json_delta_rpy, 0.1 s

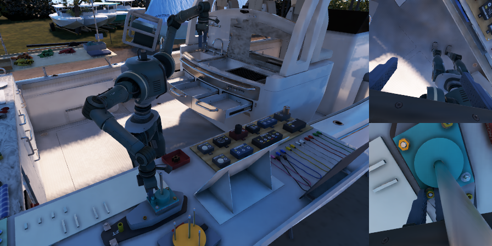R 325 -618 90, 0 0 -100, 63 -78 0, 14. L 312 276 536, 0 0 -100, 0 -100 0, 110. Base. Camera 689 -1257 865, -27 82 -51, 95 31 0

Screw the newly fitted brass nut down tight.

{"right": {"position": {"x": 0.1, "y": -0.4, "z": 0.1}, "rotation": {"roll": 0.0, "pitch": 0.0, "yaw": -9.4}, "grip": 0.07}}
